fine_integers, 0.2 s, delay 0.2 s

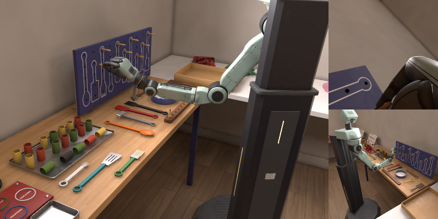R 271 763 271, 48 87 4, -46 21 86, 0, tips 20 44 148, 22 66 150, 8 54 76, -14 51 68. Base. Camera -1281 648 744, 90 -11 -42, -10 -99 5
27094,76305,27097,-177,17851,16248,0,1972,4379,14822,2191,6606,14996,829,5375,7570,-1350,5129,6777,0,0,0

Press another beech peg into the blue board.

27797,77699,27204,-279,17774,16336,0,2058,5682,14424,2366,5406,14480,825,5372,7554,-1348,5132,6771,10,-1,2
